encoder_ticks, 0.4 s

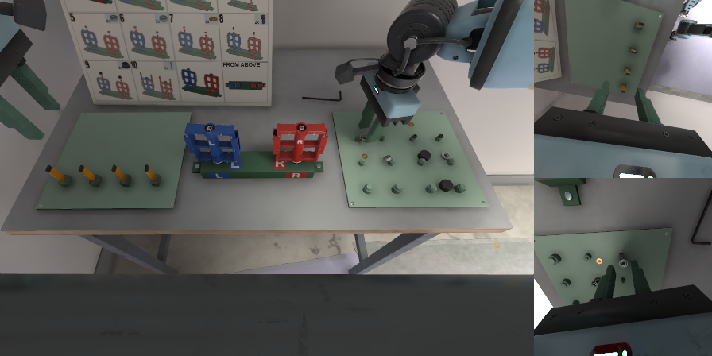R joints 129 38 -111 96 -84 74 -45, 539 -207 32, 0 0 -100, 98 18 0, 28. L joints 131 64 -88 115 -80 100 -38, 448 324 165, 0 1 -100, -100 0 0, 45. Torso joints 379. Base. Head 0 60. Camera 191 0 438, 50 0 -87, 0 -100 0
3512,2481,785,3138,1096,2895,1539,28,3538,2780,1045,3355,1134,3184,1610,45,379,0,0,2048,2049,2732

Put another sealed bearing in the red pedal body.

3508,2479,784,3138,1092,2891,1541,28,3538,2780,1045,3354,1133,3184,1610,45,379,0,0,2048,2050,2731
